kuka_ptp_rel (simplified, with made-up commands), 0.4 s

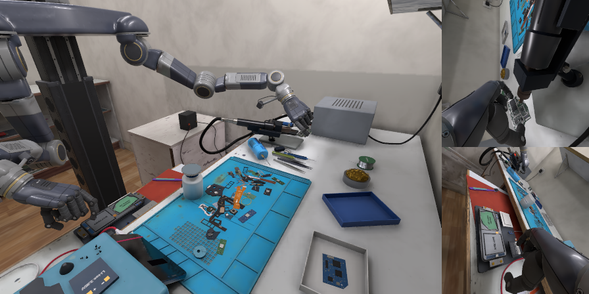R joints 20 -6 18 116 46 -94 -77, 360 -254 762, 20 1 -98, 66 74 14, 42, tips 15 7 117, 15 85 119, 7 43 74, -10 40 66, -21 39 59. L joints 39 64 -34 31 68 -57 -104, 709 448 817, 49 30 -82, -53 85 0, 39, tips 15 -10 113, 16 -82 112, 6 -45 63, -10 -43 56, -22 -42 51. Torso joints 505. Base. Camera 881 -358 1149, -52 73 -45, 82 57 -4

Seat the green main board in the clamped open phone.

R: GRIP(41.4)
L: PTP_REL {A1 0.32, A2 -0.01, A3 0.14, A4 -0.05, A5 0.09, A6 -0.25, A7 -0.39}
L: GRIP(23.4)
